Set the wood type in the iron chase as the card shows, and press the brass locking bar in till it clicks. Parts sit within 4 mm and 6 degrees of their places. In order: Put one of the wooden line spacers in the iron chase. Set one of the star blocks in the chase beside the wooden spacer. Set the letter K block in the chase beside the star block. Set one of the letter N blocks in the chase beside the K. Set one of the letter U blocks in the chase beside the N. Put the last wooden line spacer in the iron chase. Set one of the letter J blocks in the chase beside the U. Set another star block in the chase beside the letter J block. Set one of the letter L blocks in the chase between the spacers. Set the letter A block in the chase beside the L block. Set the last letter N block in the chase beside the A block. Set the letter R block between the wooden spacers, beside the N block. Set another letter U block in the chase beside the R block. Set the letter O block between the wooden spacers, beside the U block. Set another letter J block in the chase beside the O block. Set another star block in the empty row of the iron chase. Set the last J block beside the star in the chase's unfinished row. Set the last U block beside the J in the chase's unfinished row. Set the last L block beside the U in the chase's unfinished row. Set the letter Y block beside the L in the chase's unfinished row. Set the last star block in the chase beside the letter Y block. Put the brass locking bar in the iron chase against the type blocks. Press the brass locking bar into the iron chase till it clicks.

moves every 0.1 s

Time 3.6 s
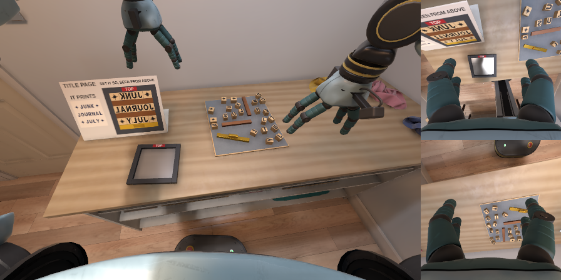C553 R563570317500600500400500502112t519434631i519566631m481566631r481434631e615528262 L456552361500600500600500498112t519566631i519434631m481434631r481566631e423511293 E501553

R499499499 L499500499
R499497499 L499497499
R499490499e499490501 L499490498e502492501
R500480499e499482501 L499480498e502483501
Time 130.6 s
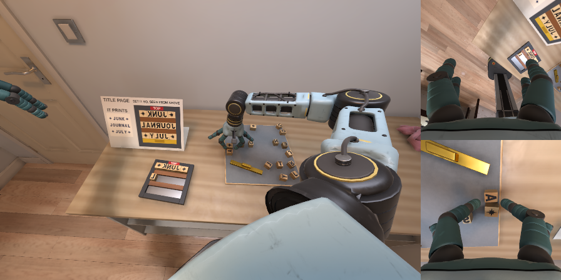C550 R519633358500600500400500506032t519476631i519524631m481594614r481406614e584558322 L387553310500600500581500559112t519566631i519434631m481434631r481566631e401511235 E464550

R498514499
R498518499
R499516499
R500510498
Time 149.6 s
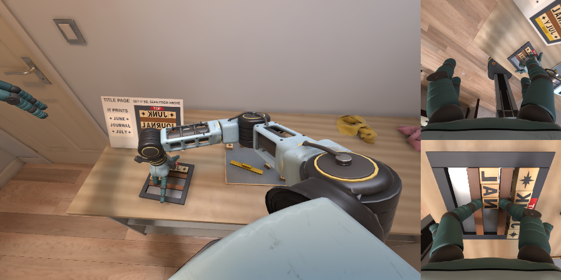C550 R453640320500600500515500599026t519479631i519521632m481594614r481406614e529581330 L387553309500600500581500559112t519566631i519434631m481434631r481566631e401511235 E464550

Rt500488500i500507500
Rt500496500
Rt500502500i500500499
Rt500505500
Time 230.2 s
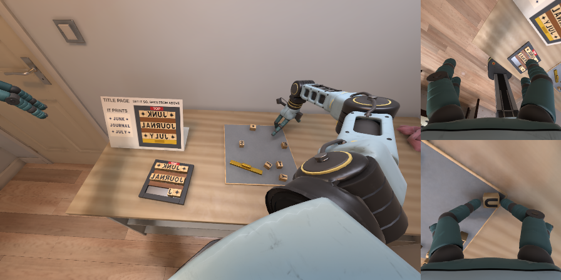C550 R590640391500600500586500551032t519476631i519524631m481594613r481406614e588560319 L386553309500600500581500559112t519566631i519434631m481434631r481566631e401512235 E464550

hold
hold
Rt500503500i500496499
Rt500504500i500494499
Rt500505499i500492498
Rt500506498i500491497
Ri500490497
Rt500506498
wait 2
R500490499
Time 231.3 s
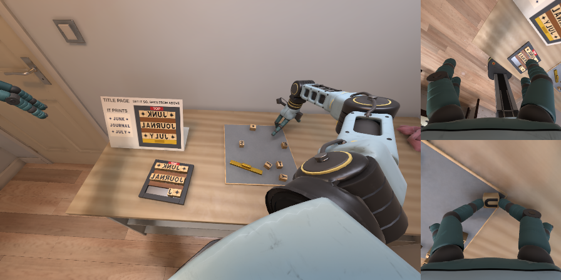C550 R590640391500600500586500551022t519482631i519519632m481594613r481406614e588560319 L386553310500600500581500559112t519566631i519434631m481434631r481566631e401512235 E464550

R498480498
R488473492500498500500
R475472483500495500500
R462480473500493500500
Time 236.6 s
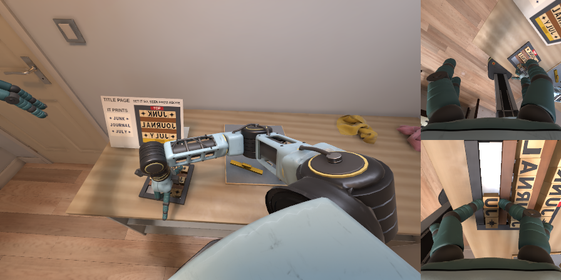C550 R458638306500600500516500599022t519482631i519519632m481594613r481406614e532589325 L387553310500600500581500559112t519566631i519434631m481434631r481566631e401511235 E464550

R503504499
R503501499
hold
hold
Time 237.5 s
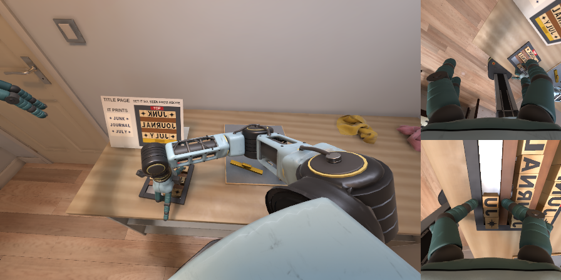C550 R459640306500600500516500599039t519470631i519526632m481594613r481406614e533590325 L387553310500600500581500559112t519566631i519434631m481434631r481566631e401511235 E464550

Rt500503500i500500499
Rt500505501i500498500
Rt500504500i500498500
Rt500502500
hold
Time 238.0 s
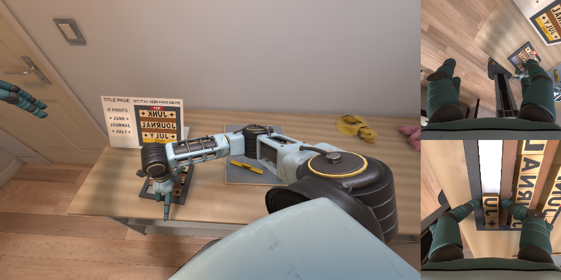C550 R459640306500600500516500599033t519476631i519524631m481594613r481406614e533590325 L387553310500600500581500559112t519566631i519434631m481434631r481566631e401511235 E464550

Rt500501500
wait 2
R501490499
R504480500
R520477505500495500500
R538482511500490500500
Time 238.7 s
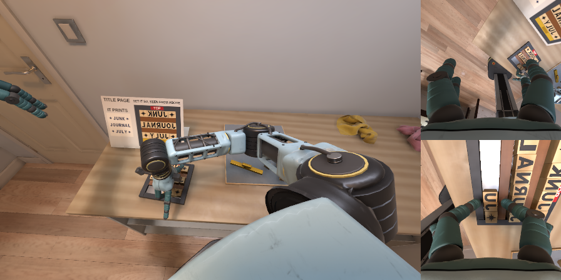C550 R461635307499600500515500599032t519476631i519524631m481594613r481406614e535588326 L387553310500600500581500559112t519566631i519434631m481434631r481566631e402511235 E464550

R554489517500485499500
R563495520500483499500e564478507
R567499521500482499500e569473502
R568500520500482499500e571468496
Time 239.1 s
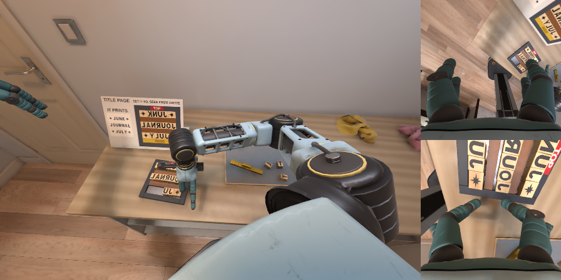C550 R480632313499600500496500600032t519476631i519524631m481594613r481406614e555582329 L387553310500600500581500559112t519566631i519434631m481434631r481566631e401511235 E464550

R568501520500482499500e571463490
R568500520500482499500
R568500520500482499500
R568500520500482499500
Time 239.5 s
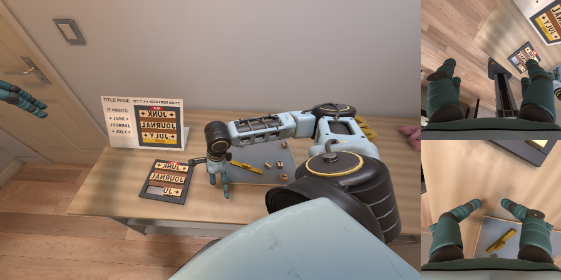C550 R503632321499600500475500597032t519476631i519524631m481594613r481406614e580567324 L387553310500600500581500559112t519566631i519434631m481434631r481566631e401511235 E464550

R568500521500482499500
R567500521500482499500
R567500521500482499500
R567500520500482499500
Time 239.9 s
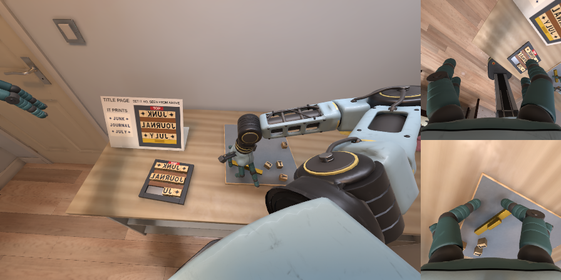C550 R526633328500600500454500589032t519476631i519524631m481594613r481406614e595548312 L387553310500600500581500559112t519566631i519434631m481434631r481566631e401512235 E464550

R567499520500482500500
R566499520500482500500
R562499519500483500500
R555499517500485499500e505480479
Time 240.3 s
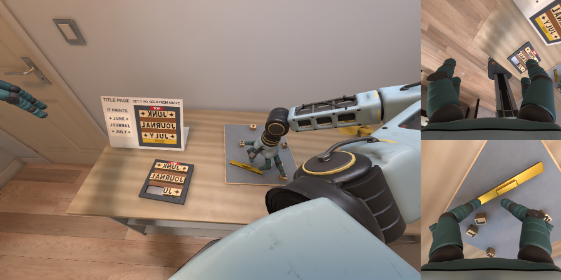C550 R549633336499600500436500577032t519476631i519524631m481594613r481406614e600533300 L386553310500600500581500559112t519566631i519434631m481434631r481566631e401512236 E464550

R543500513501488499500e504489485
R530499509501492499500
R517499504
R507499501500498499500
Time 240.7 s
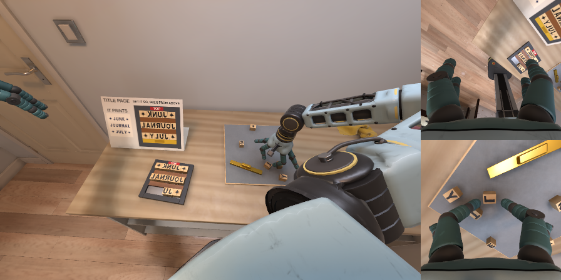C550 R561633339499600500428500570032t519476631i519524631m481594613r481406614e601530295 L386553310500600500581500559112t519566631i519434631m481434631r481566631e401512235 E464550

hold
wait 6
R499499498
hold
hold
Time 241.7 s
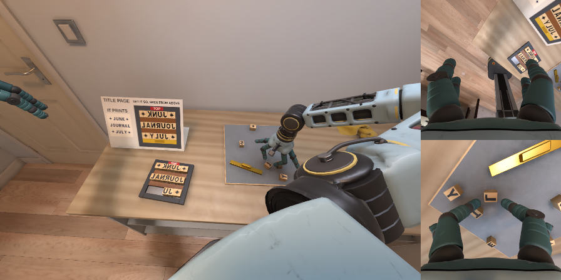C550 R562633339500600500428500569032t519476631i519524631m481594613r481406614e601530295 L386553310500600500581500559112t519566631i519434631m481434631r481566631e401512235 E464550

hold
R500507498500499500500
R500515498
R499519499
R499516499
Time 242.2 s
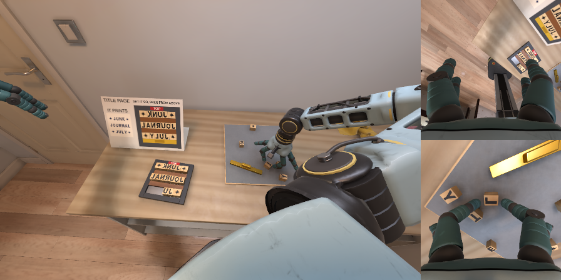C550 R562637339500600499427501569032t519476631i519524631m481594613r481406614e601532298 L386553310500600500581500559112t519566631i519434631m481434631r481566631e401512236 E464550

R499510499
hold
hold
hold
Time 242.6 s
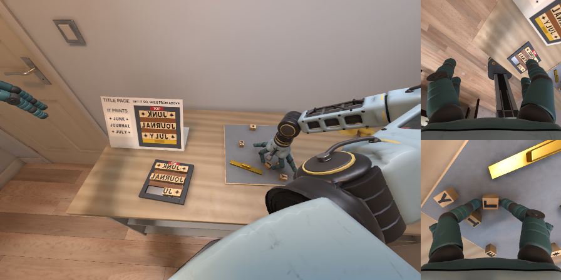C550 R562640339500600500427500568032t519476631i519524631m481594613r481406614e601533299 L386553310500600500581500559112t519566631i519434631m481434631r481566631e401512235 E464550

hold
hold
Rt500506500i500494500
hold
hold
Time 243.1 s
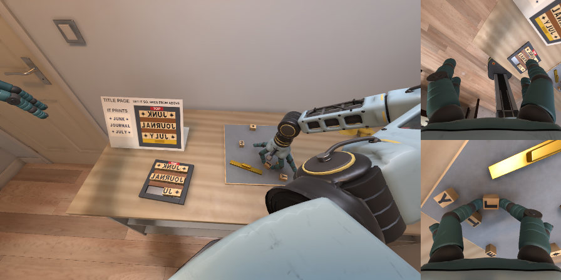C550 R562640339500600500427500568025t519480631i519521631m481594613r481406614e601533299 L386553310500600500581500559112t519566631i519434631m481434631r481566631e401512235 E464550

Ri500497500
Rt500503499i500495499
Rt500504499i500493498
Rt500505498i500492497
Rt500506498i500491497
Ri500490497
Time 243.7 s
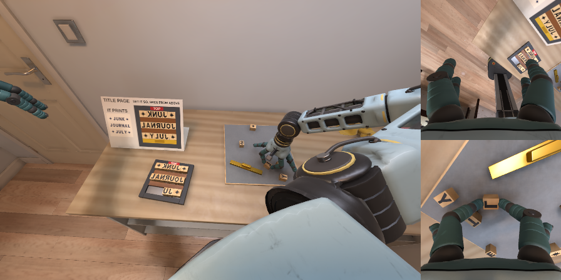C550 R562640339500600500427500568022t519481631i519519631m481594613r481406614e601533299 L386553310500600500581500559112t519566631i519434631m481434631r481566631e401512235 E464550

hold
hold
R500490499
R498480498
R486473495500503500500
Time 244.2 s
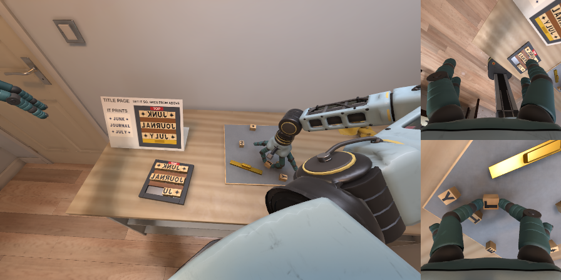C550 R561636339500600500427500569022t519481631i519519631m481594613r481406614e601532297 L386553310500600500581500559112t519566631i519434631m481434631r481566631e401512235 E464550

R471473490500507500500
R455482486500512500500
R444491483500515500500
R437498481500516501500
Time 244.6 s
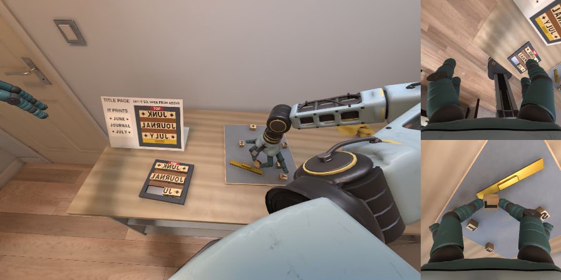C550 R548631336501600500436501577022t519481631i519519631m481594613r481406614e601533300 L386553310500600500581500559112t519566631i519434631m481434631r481566631e401512236 E464550

R435500480500516501500
R435500479500517501500
R435500479501517500500
R435500479501517500500
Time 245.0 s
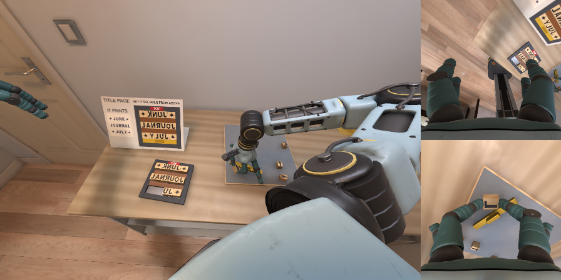C550 R523631328501600500454501589022t519481631i519519631m481594613r481406614e595548312 L387553310500600500581501559112t519566631i519434631m481434631r481566631e401512235 E464550

R435500480501517501500
R435500480500517501500
R435500480500517501500e443552529
R435501479500517500500
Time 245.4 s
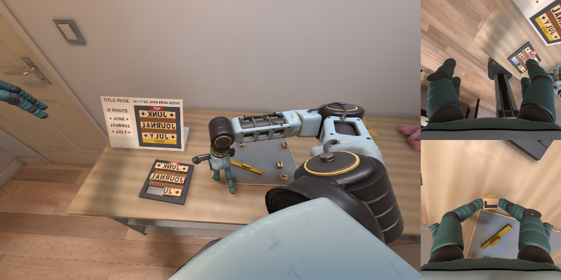C550 R501631322500600500474501596022t519481631i519519631m481594613r481406614e579568324 L387553310500600500581501559112t519566631i519434631m481434631r481566631e401511235 E464550

R434501479501516500500
R434500479501516501500
R435500479501516501500
R436500479500517501500
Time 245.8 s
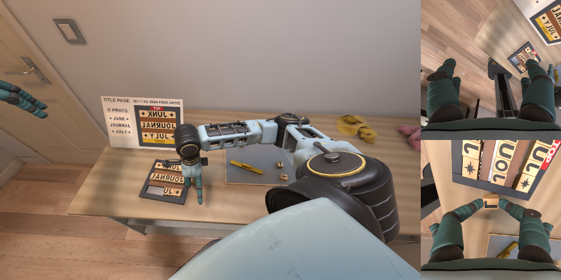C550 R478631315501600500493500600022t519481631i519519631m481594613r481406614e556582329 L387553310500600500581500559112t519566631i519434631m481434631r481566631e401511235 E464550

R437500479500516501500
R441501480500515501500
R448501483501513501500
R459500487501510501500e459503492
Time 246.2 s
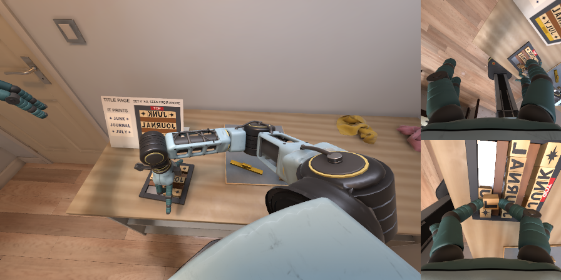C550 R459632309501600500511500599022t519481631i519519631m481594613r481406614e534588326 L387553310500600500581500559112t519566631i519434631m481434631r481566631e402511235 E464550

R472500491500508501500e472500494
R485500495
R494500497
hold
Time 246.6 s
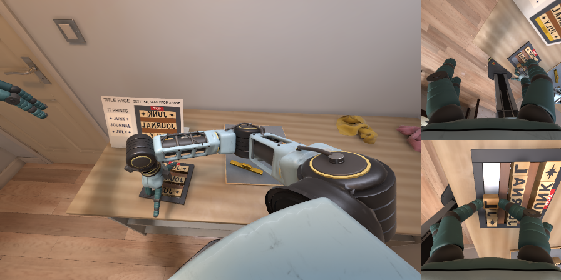C550 R453632307501600500516500599022t519481631i519519631m481594613r481406614e526588325 L387553310500600500581500559112t519566631i519434631m481434631r481566631e401511235 E464550

hold
R501500500501500501500
hold
hold
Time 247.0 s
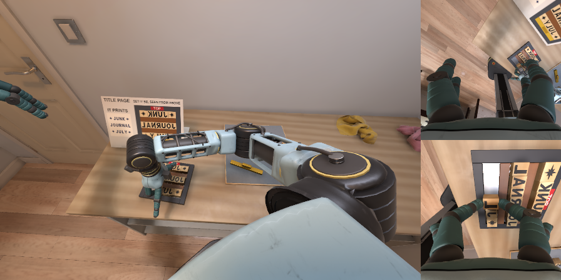C550 R453632307500600500516500599022t519481631i519519631m481594613r481406614e526588325 L387553310500600500581500559112t519566631i519434631m481434631r481566631e401511235 E464550

hold
hold
hold
R502500500
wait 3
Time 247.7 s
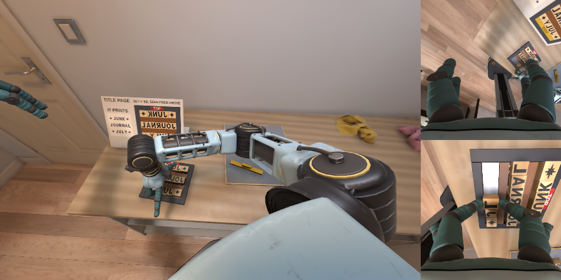C550 R453632307500600500516500599022t519481631i519519631m481594613r481406614e527588325 L387553310500600500581500559112t519566631i519434631m481434631r481566631e401511235 E464550

R500504500
R500510499500501500500
R500514499
R501515499
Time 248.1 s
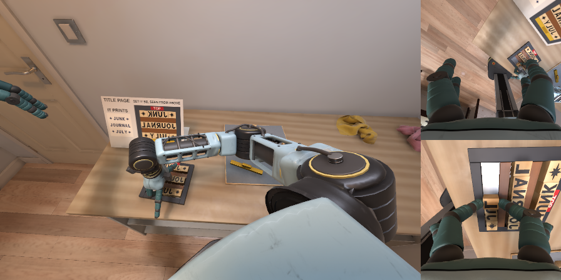C550 R453636307500600500517500599022t519481631i519519631m481594613r481406614e527589324 L387553310500600500581500559112t519566631i519434631m481434631r481566631e401511235 E464550

R501514500
R501512500
R502507499
R504503498
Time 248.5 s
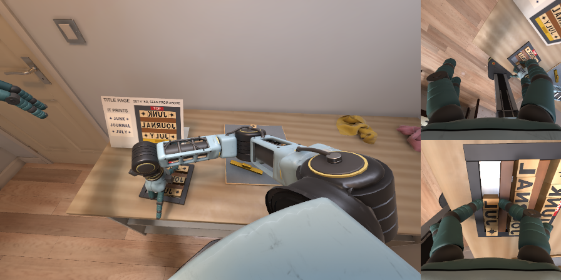C550 R453639307500600500517500599022t519481631i519519631m481594613r481406614e527590323 L387553310500600500581500559112t519566631i519434631m481434631r481566631e401511235 E464550

hold
R502500499
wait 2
Rt500491500i500507500
Rt500488500
